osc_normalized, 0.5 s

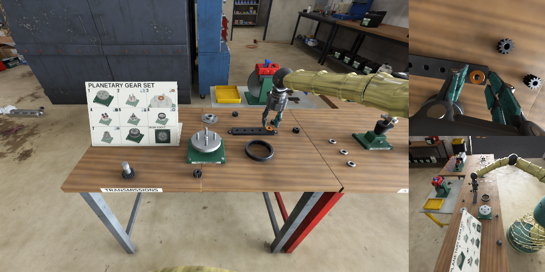R 939 -162 915, 0 0 -100, 8 -100 0, 48. Base. Camera 134 17 1448, 75 16 -64, 20 -98 0

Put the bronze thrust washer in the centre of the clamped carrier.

[-0.024, -0.004, -0.092, 0.000, 0.000, 0.000, 0.14, 0.000, 0.000, 0.000]
